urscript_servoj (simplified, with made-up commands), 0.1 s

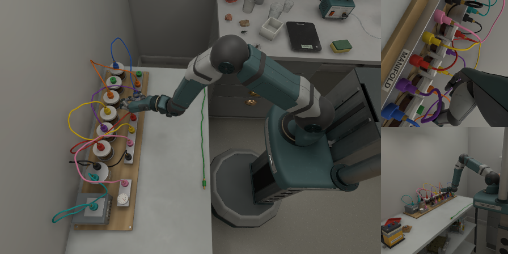R joints 14 56 107 -60 -75, 699 -193 138, 58 -75 -32, 80 59 7, 19, tips 17 22 106, 17 69 108, 6 43 74. Torso joints 747. Base. Camera 477 358 994, -5 -44 -90, -100 -1 6
servoj([0.2506, 0.9783, 1.8606, -1.0518, -1.3085])
rq_move(205)
set_thumb([0.017, 0.022, 0.106])
set_index([0.017, 0.069, 0.108])
set_middle([0.006, 0.043, 0.074])
set_torso([0.747])
set_base([0.000, 0.000, 0.0000])

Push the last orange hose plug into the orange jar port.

servoj([0.2513, 0.8989, 2.0982, -1.2108, -1.3085])
rq_move(208)
set_thumb([0.017, 0.024, 0.106])
set_index([0.017, 0.069, 0.107])
set_base([0.000, 0.000, -0.0002])
